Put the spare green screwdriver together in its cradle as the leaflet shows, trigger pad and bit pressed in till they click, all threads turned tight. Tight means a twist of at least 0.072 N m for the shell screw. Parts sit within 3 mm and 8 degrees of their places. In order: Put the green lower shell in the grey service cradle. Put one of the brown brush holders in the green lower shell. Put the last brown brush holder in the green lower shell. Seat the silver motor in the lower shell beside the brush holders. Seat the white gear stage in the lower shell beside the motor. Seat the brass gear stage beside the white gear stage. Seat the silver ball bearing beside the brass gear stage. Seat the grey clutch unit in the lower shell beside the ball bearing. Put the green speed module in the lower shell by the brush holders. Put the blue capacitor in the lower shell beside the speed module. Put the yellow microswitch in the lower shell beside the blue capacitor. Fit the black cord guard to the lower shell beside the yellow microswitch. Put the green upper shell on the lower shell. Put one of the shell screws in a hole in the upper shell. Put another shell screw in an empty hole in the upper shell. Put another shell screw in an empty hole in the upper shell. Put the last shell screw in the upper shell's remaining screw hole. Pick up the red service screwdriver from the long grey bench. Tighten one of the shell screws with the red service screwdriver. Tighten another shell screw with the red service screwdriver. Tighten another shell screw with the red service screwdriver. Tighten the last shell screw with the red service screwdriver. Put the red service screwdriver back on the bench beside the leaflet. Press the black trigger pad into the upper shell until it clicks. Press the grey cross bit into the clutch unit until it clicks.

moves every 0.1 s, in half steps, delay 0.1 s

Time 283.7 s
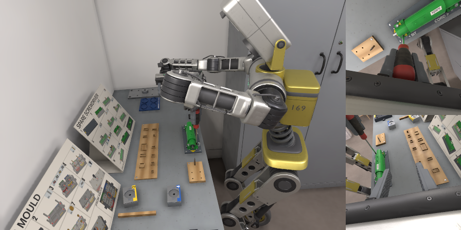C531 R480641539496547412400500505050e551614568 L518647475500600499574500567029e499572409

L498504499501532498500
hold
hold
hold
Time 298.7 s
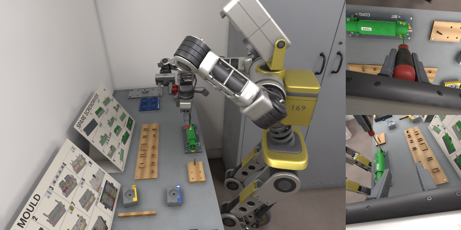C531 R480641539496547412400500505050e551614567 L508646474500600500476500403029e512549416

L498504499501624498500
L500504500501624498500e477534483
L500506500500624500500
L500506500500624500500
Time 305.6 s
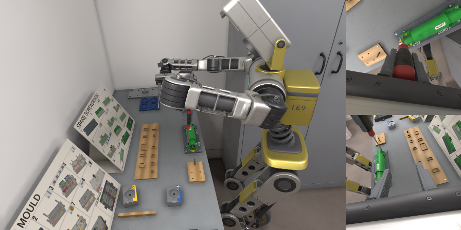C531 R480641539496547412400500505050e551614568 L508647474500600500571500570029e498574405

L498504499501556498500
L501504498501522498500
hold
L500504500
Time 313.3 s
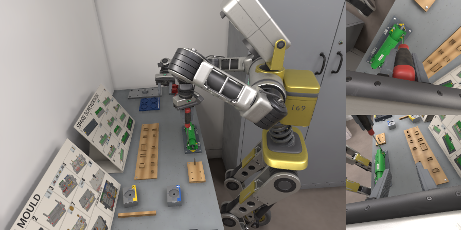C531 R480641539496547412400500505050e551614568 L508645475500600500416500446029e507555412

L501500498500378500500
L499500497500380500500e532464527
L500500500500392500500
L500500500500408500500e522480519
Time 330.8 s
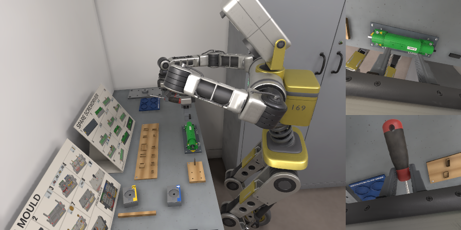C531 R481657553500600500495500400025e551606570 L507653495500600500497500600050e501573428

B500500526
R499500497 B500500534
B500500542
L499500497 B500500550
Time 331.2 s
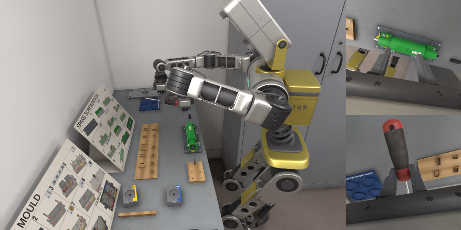C531 R475657544500600500502500400025e543606566 L505653489500600500490500600050e503573421

B500500557
R499498497 B500500563
B500500569
B500500574
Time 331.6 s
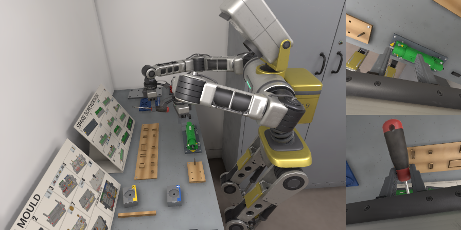C531 R462657523500600500519500402025e526606555 L501653473500600500474500597050e511573406

B500500577
B500500580
B500500582
B500500583
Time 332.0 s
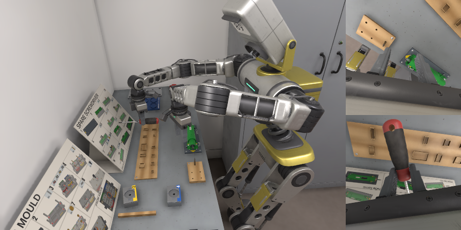C531 R451657490500600500540500409025e506606537 L500653450500600500453500588050e525573387

B500500583
B500500582
B500500579
B500500576
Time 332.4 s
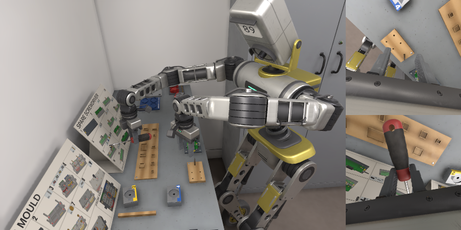C531 R447657453500600500562500421025e489606512 L505653427500600500432500574050e545573372

R500500500 B500500573
B500500569
B500500563
B500500556
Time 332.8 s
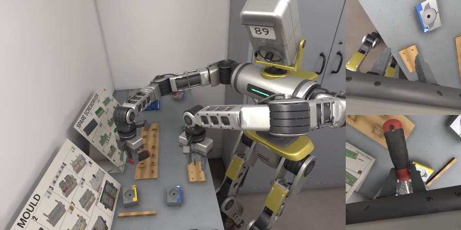C531 R452657420500600500578500437025e480606487 L514653407500600500418500557050e565573362

B500500549
R499500502500500500500 B500500542
B500500534
L499500502 B500500525
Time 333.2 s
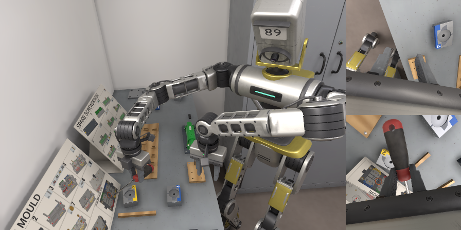C531 R459657398500600500586500449025e477606468 L523653395500600500410500544050e580573359

R499498502 B500500516
R498498504 B500500507
hold
hold
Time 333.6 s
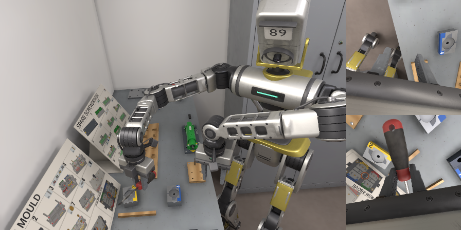C531 R463657391500600500589500454025e476606462 L526653391500600500408500539050e585573358

hold
hold
R503500514500520500500
R503500532500542500500
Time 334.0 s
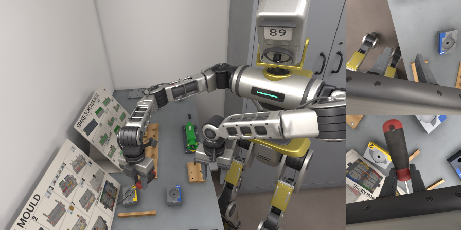C531 R462657392500600500588500453025e476606463 L526653391500600500408500539050e585573358

R505500553500568500500
R508500567500588500500
R510500577500602500500
R508500582501608498500
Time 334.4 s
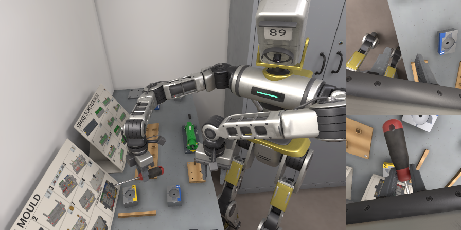C531 R464657404499600500551500414025e474608473 L526653392500600500408500539050e585573358

R506500586501612498500e497496586
R506502586501612498500e502492586
R503502587503612499500e507492584
R501500588503612499500e512490586
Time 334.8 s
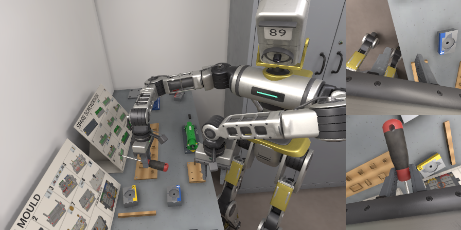C531 R465657422500600500472500404025e473608492 L526653392500600500408500539050e585573358

R497498591500612500500e518482589
R497500592500610500500
R493500595501610498500
R493500595501612498500
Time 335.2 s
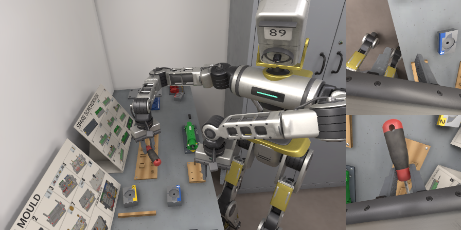C531 R465657442500600500410500456025e477605511 L526653392500600500408500539050e585573358

R493500595500612500500
R491500596502612501500
R491502596501612498500
R493502595500612500500
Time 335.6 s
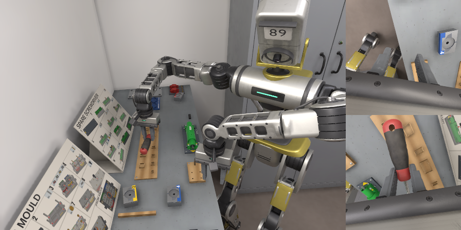C531 R463658463500600500407500536025e486597528 L526653392500600500408500539050e585573358

R493502595500610500500
R493502595500610500500e557464549
R493504595501612498500e559468545
R494504593500612500500e557470538
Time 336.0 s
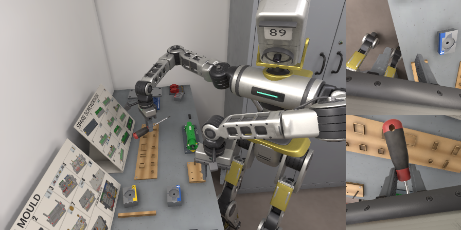C531 R462658483500600499464501593025e499588541 L526653391500600500408500539050e585573358

R496504594502610501500e557468534
R497502592500610500500e553474528
R497502592500610500500
R497502592500612500500
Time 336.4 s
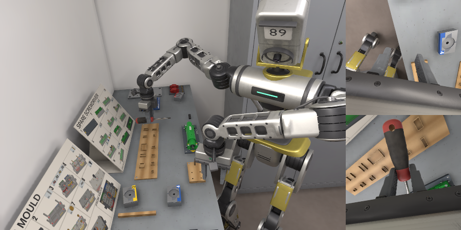C531 R461659503500600499544501590025e511582548 L526653392500600500408500539050e585573358

R497502592502612501500
R495504592500610500500
R492506593500610500500e528494510
R490506594501610498500
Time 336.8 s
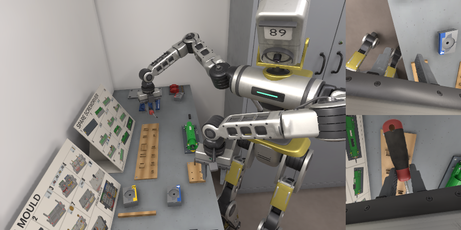C531 R460660523499600499596501529025e520576551 L526653391500600500408500539050e585573358

R488508593500610500500
R486508592502610501500
R478508591502610501500
R468510588500610500500
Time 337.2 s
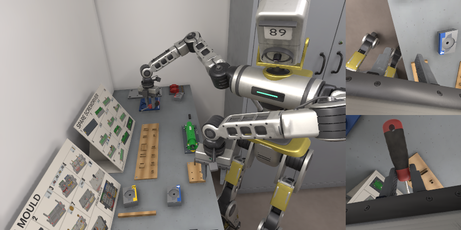C531 R457662543500600500586500449025e522576552 L526653392500600500408500539050e585573358

R448514578500608500500
R429514563502602501500
R414514532502578501500
R412516507502552501500
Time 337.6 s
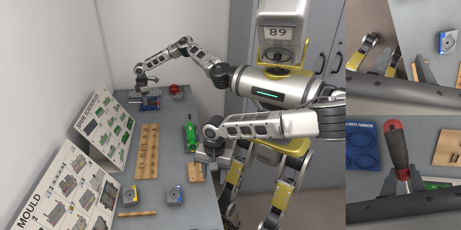C531 R445665559500600500526500403025e513580549 L526653392500600500408500539050e585573358

R430522495502532501500
R454528495502518501500
R477534498500508500500
R488538497500504500500
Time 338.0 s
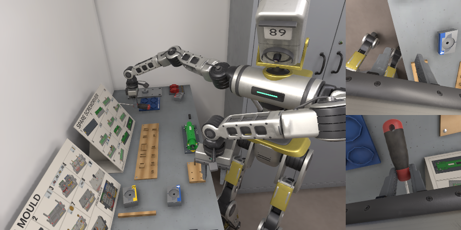C531 R432670559500600500504500400025e498589541 L526653392500600500408500539050e585573358

R496538498
R498538499
R500540500
R500540500
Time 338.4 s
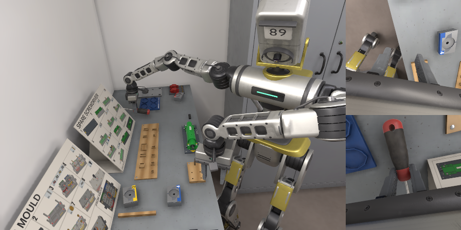C531 R431678558500600500503500400025e494594537 L526653392500600500408500539050e585573358

R500538500
R500534500
R500522500
hold
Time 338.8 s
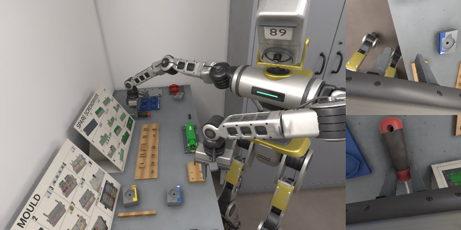C531 R431686558500600500503500400026e491598534 L526653391500600500408500539050e585573358

R500502500
hold
R500502500500498500519
hold
hold
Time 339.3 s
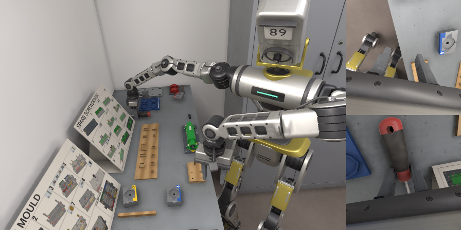C531 R431686558501600500503500400044e490598533 L526653391500600500408500539050e585573358

hold
R500496500
R500480500
R500460500
